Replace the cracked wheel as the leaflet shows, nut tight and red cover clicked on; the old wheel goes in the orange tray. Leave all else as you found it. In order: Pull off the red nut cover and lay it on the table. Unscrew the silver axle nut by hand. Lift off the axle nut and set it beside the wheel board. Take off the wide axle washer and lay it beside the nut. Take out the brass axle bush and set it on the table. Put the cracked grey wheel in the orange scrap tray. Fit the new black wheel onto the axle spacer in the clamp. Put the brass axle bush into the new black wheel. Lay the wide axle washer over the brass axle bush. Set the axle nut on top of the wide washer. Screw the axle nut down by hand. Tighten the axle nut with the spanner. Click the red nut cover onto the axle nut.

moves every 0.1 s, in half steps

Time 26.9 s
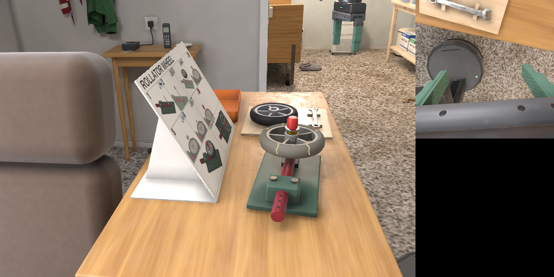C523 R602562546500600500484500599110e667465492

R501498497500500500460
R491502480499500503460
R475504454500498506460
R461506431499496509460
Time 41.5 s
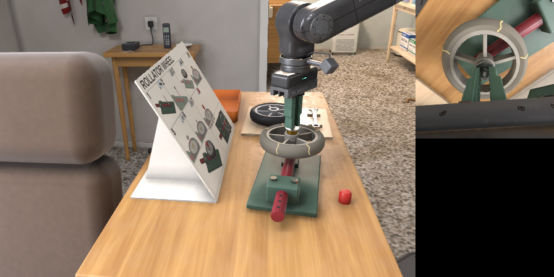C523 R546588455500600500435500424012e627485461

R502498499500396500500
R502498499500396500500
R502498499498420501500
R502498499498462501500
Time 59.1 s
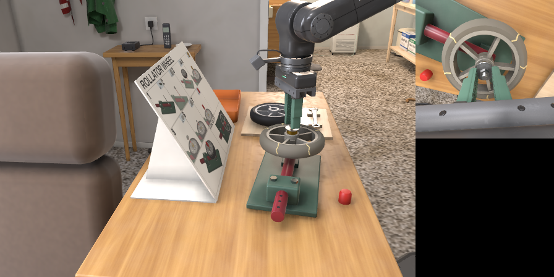C523 R546588455500600500485500599021e628485461

R502498499500604500500
R502498499500604500500
R503498501500606500500
R503498501500606500500
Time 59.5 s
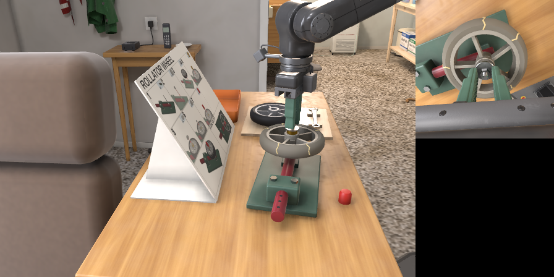C523 R546588455500600500560500580021e628485461

R503498501500606500500
R500498500500606500500
R500498500501604502500
R503500501501604502500
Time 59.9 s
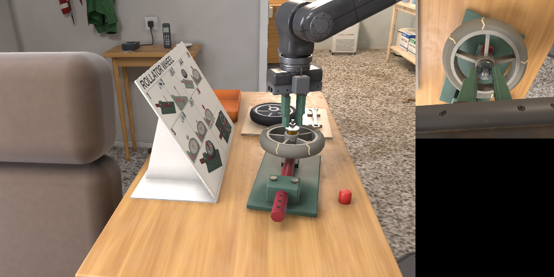C523 R546588455500600500599500512021e628485461

R503498501500606500500
R502498499500582500500
R502500499500538500500
hold
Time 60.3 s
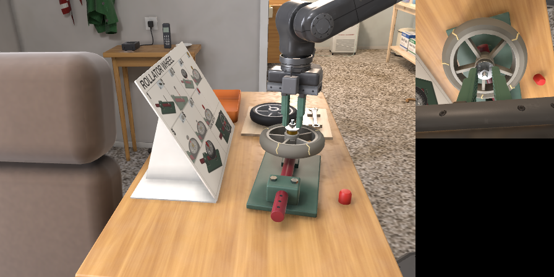C523 R546588455500600500590500456021e628485461

hold
R503498501500500500479
hold
hold
hold
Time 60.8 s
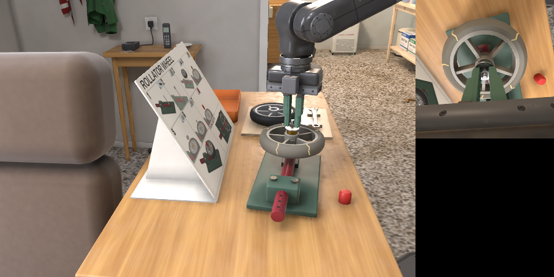C523 R546588455500600500590500456012e628485461

R502498499500492500500
R502498499500454500500
R502498499498416501500
R500498500498398501500
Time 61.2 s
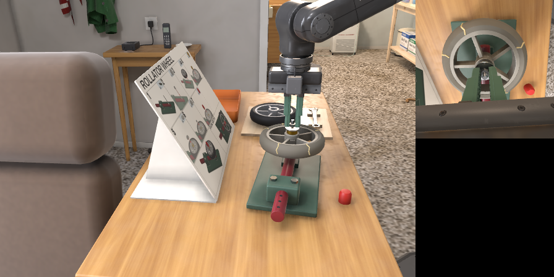C523 R546588455500600500599500488012e628485461

R500498500498396501500
R500498500498396501500
R500498500500394500500
R502498499500394500500
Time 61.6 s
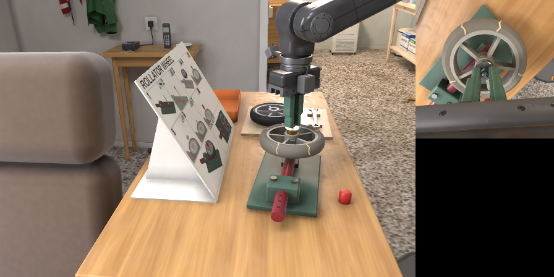C523 R546588455501600500578500563012e627485461

R502498499498394501500
R502498499498394501500
R500498500500396500500
R500498500500396500500
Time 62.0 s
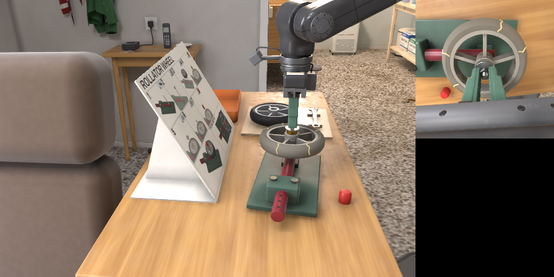C523 R546588455501600500508500600012e627485461

R500498500498394501500
R500498500498394501500
R500498500499396503500
R502498499499396503500
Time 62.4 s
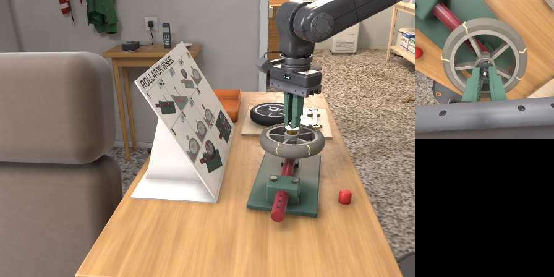C523 R546588455500600500434500575012e628485461

R502498499498394501500
R502498499500394500500
R500498500500394500500
R500498500498394501500
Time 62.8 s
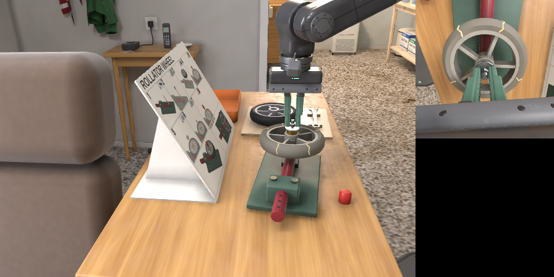C523 R546587455501600500400501504012e628485461

R500498500499396503500
R502498499499396503500
R502498499498394501500
R502498499498394501500
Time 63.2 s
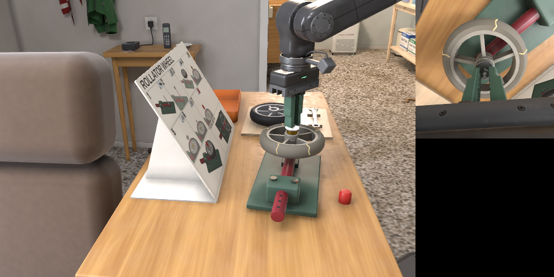C523 R546587455500600500428500431012e628485461

R502498499498394501500
R502498499498394501500
R502498499498402501500
R502498499500440500500
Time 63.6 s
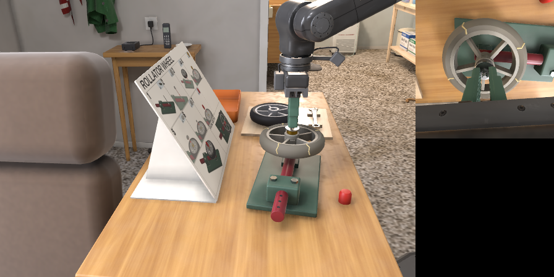C523 R546587455500600500498500400012e628484461

hold
hold
R502498499498500501500
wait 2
R502498499500500500510
R502498499500500500509
hold
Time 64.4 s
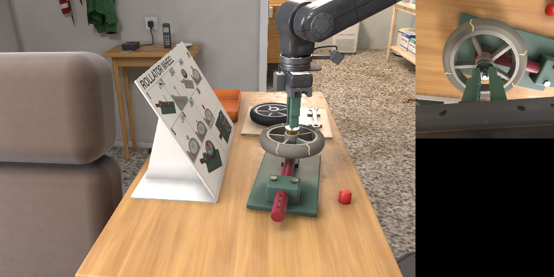C523 R546587455500600500507500400012e628485461

hold
hold
hold
R501498502500508500500
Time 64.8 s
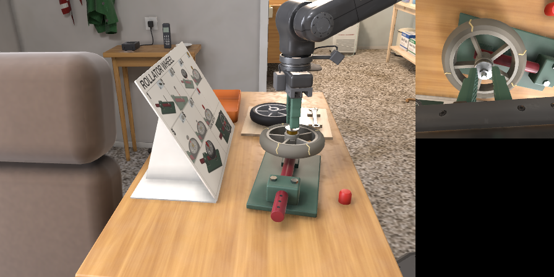C523 R546587455500600500507500400021e628484461

R501498502500544500500
R503500501500584500500
R503500501500602500500
R503498501500606500500
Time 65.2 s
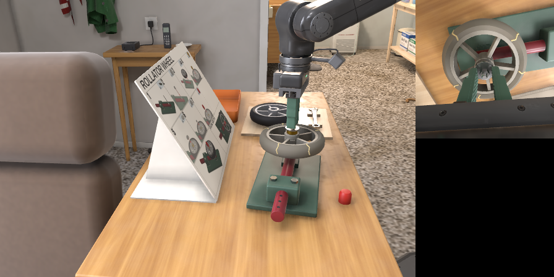C523 R546587455500600500455500411021e628485461

R502498499500606500500
R502498499500604500500
R503498501500604500500
R501498502502606499500
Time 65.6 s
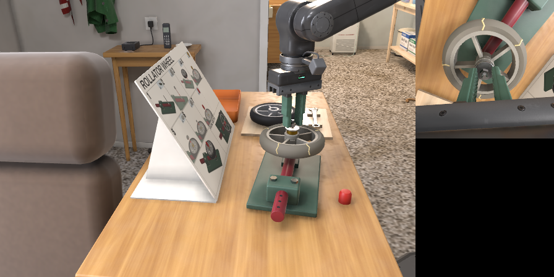C523 R546587455500600499405500470021e628484461

R501500502502606499500
R502500499500606500500
R502498499500606500500
R502498499500604500500
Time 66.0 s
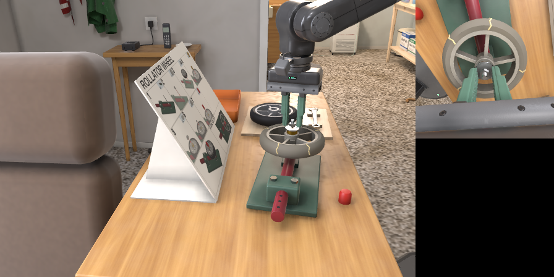C523 R546587455500600500413500549021e628484461

R502498499500604500500
R503498501500606500500
R503498501500606500500
R503498501500606500500
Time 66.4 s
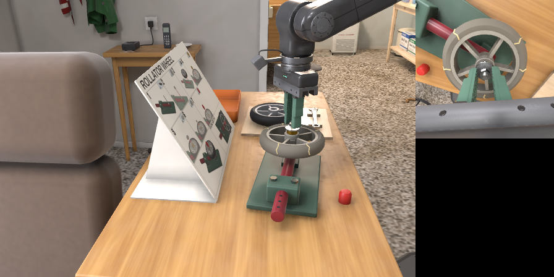C523 R546587455500600500465500594021e628484461

R502498499500604500500
R502500499500604500500
R501500502500606500500
R501498502500606500500
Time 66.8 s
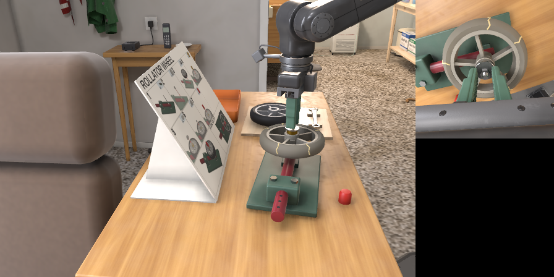C523 R546587455500600500552500585021e628484461

R503498501500606500500
R502498499500604500500
R502498499500604500500
R502498499500606500500
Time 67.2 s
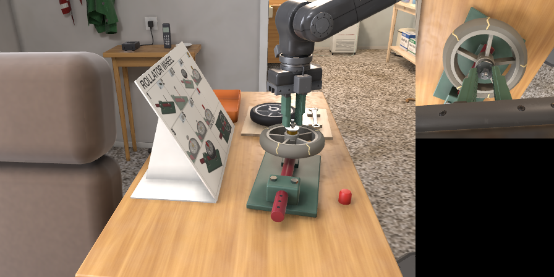C523 R546587455500600500598500522021e628485461

R503498501500606500500
R503498501500598500500
R503500501501560502500
R502500499501520502500
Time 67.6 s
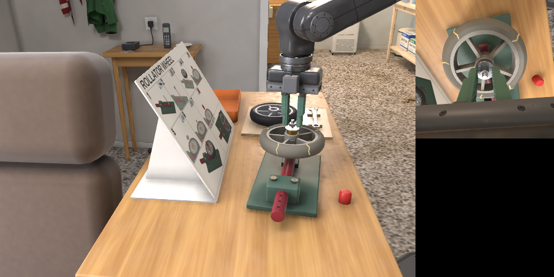C523 R546587455500600500590500457021e628484461

R502498499
hold
R501498502500500500479
hold
hold
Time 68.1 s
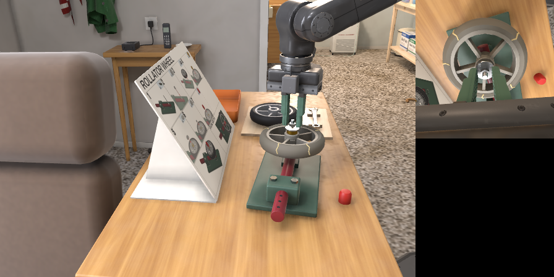C523 R546587455500600500590500456019e628484461

hold
hold
hold
R502498499500492500500
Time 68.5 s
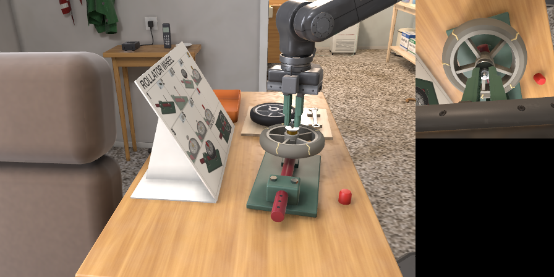C523 R546587455500600500590500456012e628484461

R502498499500458500500
R503498501500420500500
R503498501500402500500
R501498502498400501500
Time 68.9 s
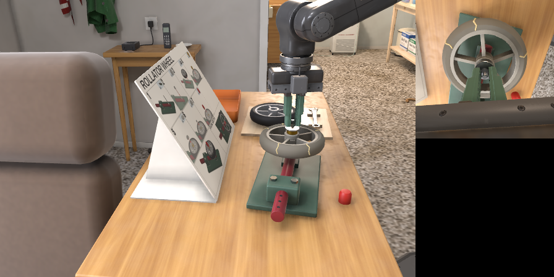C523 R546587455500600500599500515012e628484461

R501498502500400500500
R500498500500400500500
R500498500500400500500
R500498500500400500500
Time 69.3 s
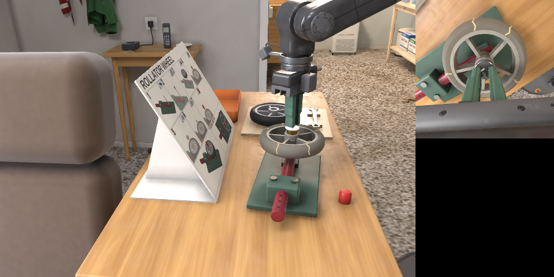C523 R547587455500600500561500579012e628484461

R500498500500398500500
R500498500500398500500
R500498500498400501500
R500498500498400501500
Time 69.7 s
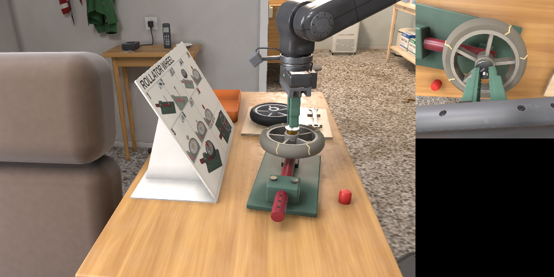C523 R547587455501600500488500599012e628485461

R500498500501400502500
R500498500501400502500
R500498500498400501500
R500498500498400501500
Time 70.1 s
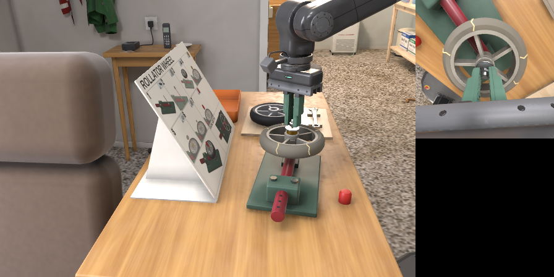C523 R547587455501600500423501564012e628484461

R500498500500398500500
R500498500501398502500
R500498500499400503500
R502498499498400501500
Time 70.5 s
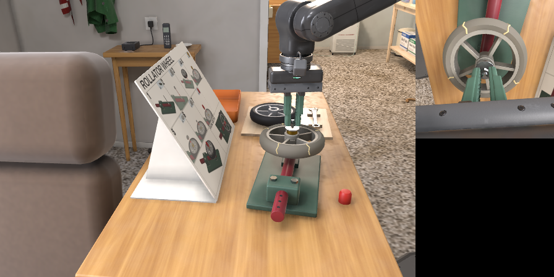C523 R546587455500600500400500492012e628484461

R502498499498400501500
R502498499498406501500
R502496499501442502500
R502494499501480502500
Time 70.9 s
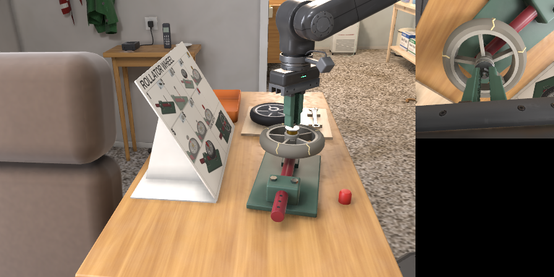C523 R546587455500600500419500441012e628484461

R502494499
hold
hold
R501474504500502500500
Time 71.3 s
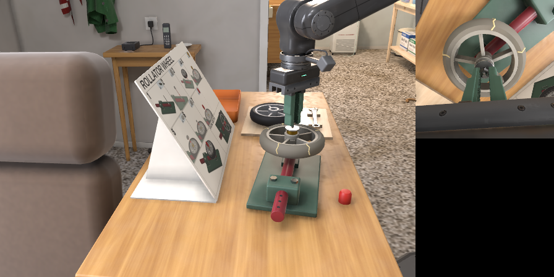C523 R546586455500600500419500441012e628484461

R502452508500506500500
R505460522500518500500
R503486537500528500500
R501508544500534500500
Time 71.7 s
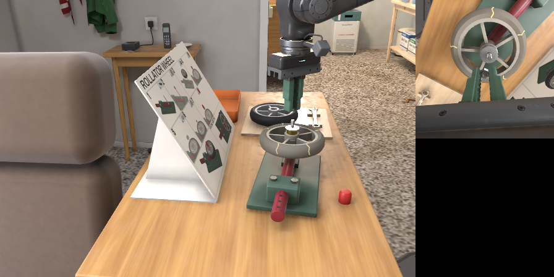C523 R547580461500600500411500454012e631482464

R503520543500536500500
R504526545500536500500
R504526545500536500500
R504526545500536500500
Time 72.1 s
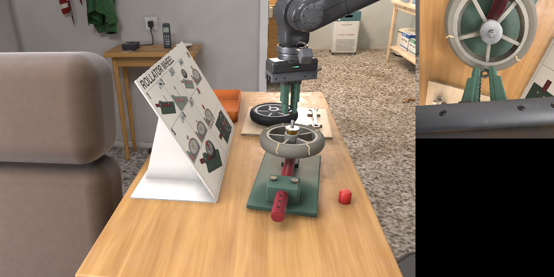C523 R547586470500600499402500481012e629483468

R503524543500536500500
R503526543502536499500
R504528545502534499500
R503532543500534500500
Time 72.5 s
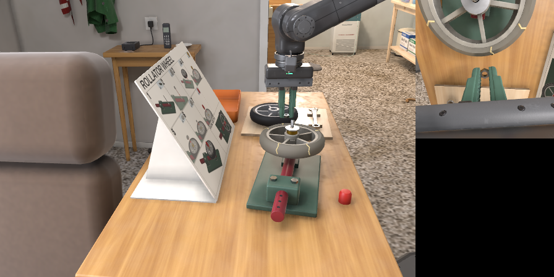C523 R547592480500600500400500508012e626484472

R503538543500536500500
R503550543501536502500
R503564543501534502500
R503576530500526500500
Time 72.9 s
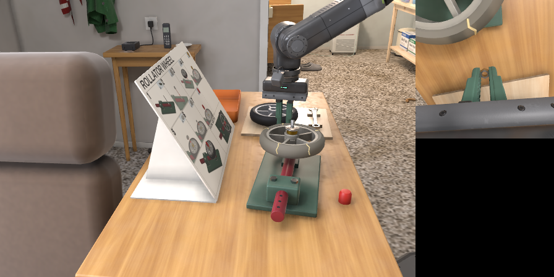C523 R547605490500600500406500534012e621488476

R502576518500516500500
R503558510
R503536503500502500500
R502516499
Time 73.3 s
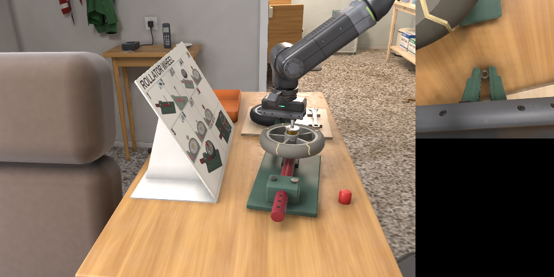C523 R548616491501600500408501539012e614494477

hold
hold
R502500499501500502534
hold
R502500499500500500500
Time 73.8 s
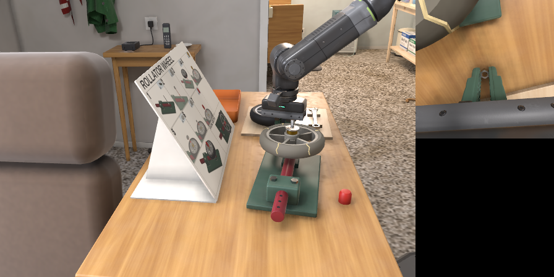C523 R548616491500600500408500539012e614494477

hold
hold
hold
R502492499
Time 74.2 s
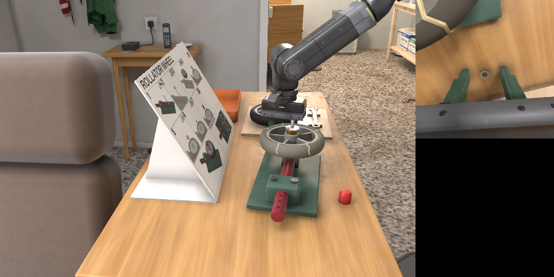C523 R548617491500600500408500539046e614495477

R502464499
R501430496500502500500
R501408485500506500500
R502402472500512500500
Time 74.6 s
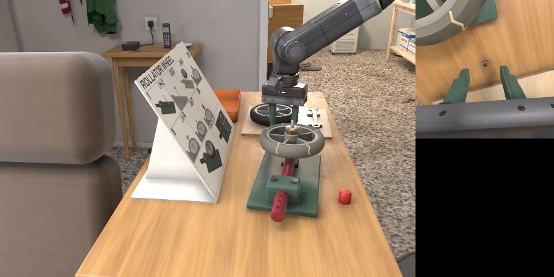C523 R547604490500600500409500541046e620489476

R501408451500520500500
R498422434500528500500
R498442421500534500500
R498458416499536498500
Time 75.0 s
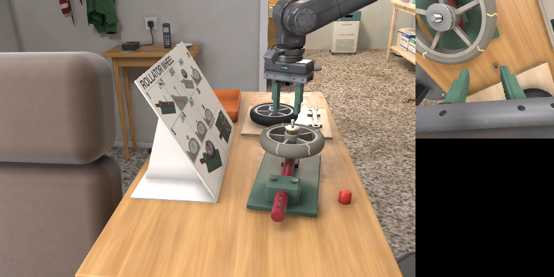C523 R547587476499600500419500558046e628483471

R500470416499536498500
R499476418500534500500
R501482430500530500500
R500486448498522501500
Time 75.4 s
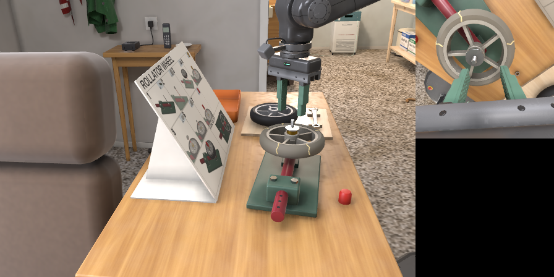C523 R547581459500600500436500577046e630482463

R500494473498512501500
R501498491
hold
hold
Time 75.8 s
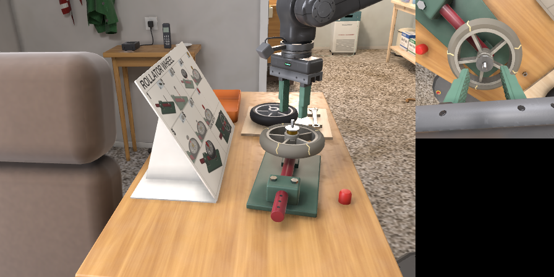C523 R546580455500600500440500580046e630482462

R503520501
R503540501
R501542502
R501530502
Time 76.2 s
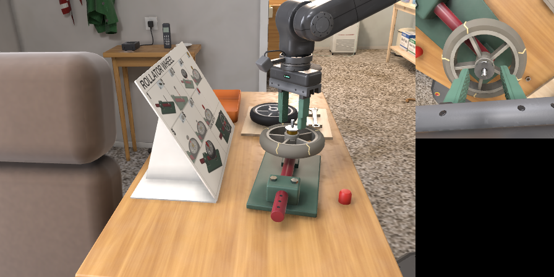C523 R546588455500600500440500580046e628484461

R503516501
hold
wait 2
R502498499500500500460
R502498499500500500460
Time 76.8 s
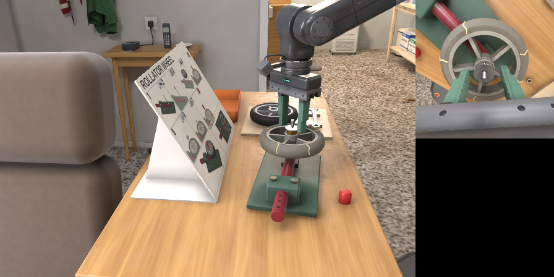C523 R546589455500600500440500580046e627485461

R503498501500500500460
R503500501500500500461
hold
hold
R503486501
